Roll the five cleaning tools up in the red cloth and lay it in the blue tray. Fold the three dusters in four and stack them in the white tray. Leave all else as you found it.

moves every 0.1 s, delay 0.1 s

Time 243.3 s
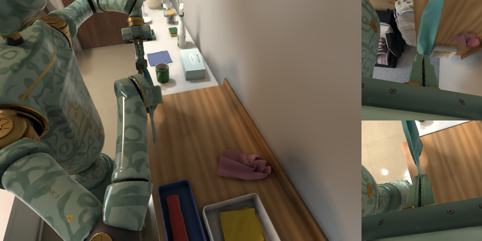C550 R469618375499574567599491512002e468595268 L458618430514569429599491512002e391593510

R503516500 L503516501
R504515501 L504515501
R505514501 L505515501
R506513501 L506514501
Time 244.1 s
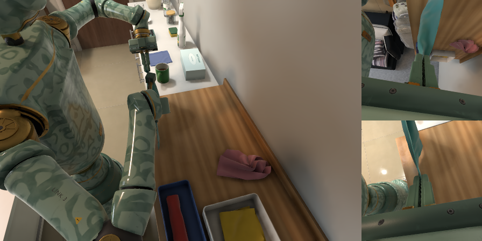C550 R474631376498574567599491512002e468603269 L462631431514569429599491511002e394597509

R514503502 L514504503
R516503503 L515503504
R517504504 L517503504
R517504503 L518504504
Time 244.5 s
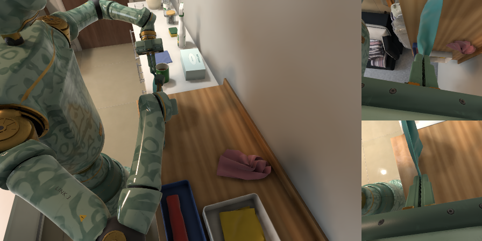C550 R480633377498574567599491512002e469604270 L469633432514569429599492511002e399599508

R518504503 L518505504
R518504504 L518505504
R519505504 L519505504
R520506504 L520506504
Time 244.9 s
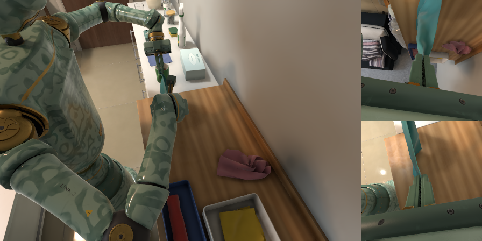C550 R488635379498574567599491512002e470606273 L477635434514569429599492511002e405601506

R520507504 L520507504
R520507504 L520507504
R520508504 L520508504
R520509503 L520509505
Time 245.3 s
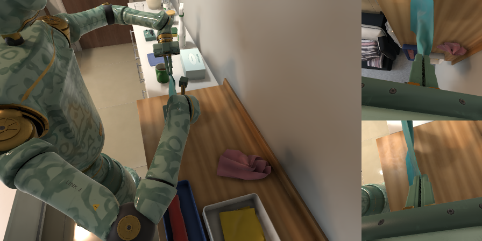C550 R497638381498574567599491513002e472608277 L486638436514569429599492511002e412603503

R520510503 L520510505
R520510504 L519511504
R519511504 L519511504
R519512504 L519512504
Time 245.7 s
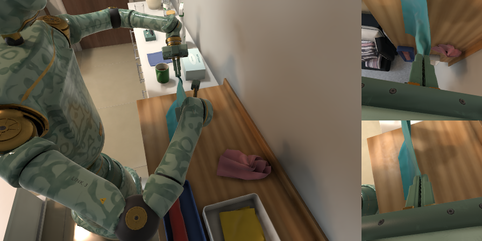C550 R506642383498574567599491513002e474610282 L495642438514569429599492511002e419606499

R520513504 L520513504
R520513504 L521513504
R521514504 L520514505
R520514504 L519514505
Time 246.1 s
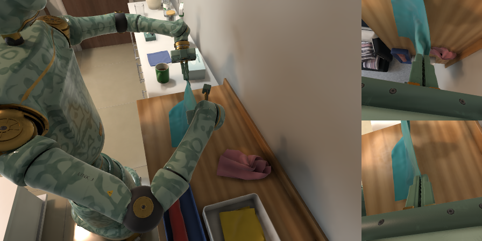C550 R515648385498574567599491513002e476613288 L504648439514569429599492511002e426609494

R517514503 L518514504
R515513502 L516513503
R512512502 L512512502
R509511502 L509511502
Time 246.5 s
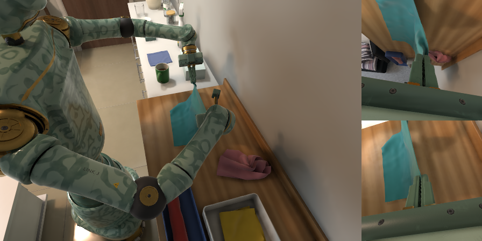C550 R524655386498574568599491513002e477616295 L513655441514569429599492512002e433612488

R507510502 L507510502
R505509500 L505509501501500500500
R502505500 L502505500
hold
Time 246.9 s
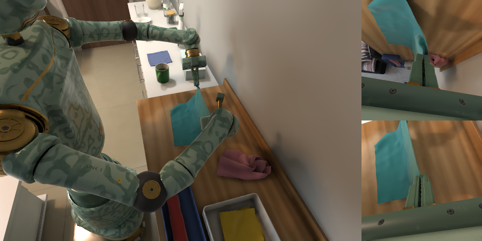C550 R527659387498574568599491512002e477618299 L516659442514569429599492511002e436613483

hold
hold
hold
R502500499498498497500 L502500500500498500500
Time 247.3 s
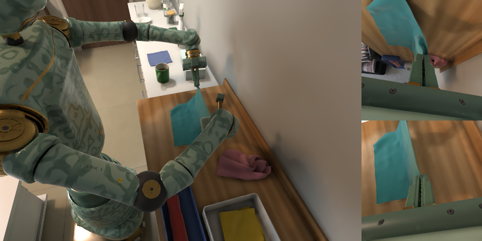C550 R527660387499574567599491512002e477618299 L516660442514570430599491511002e436613483

R504500498497496495500 L505500499500495500500
R506500498497495493500 L507500498500493501500
R507500498497495492500 L508500498501492501500
R508500498496493490500 L510500498501490501500
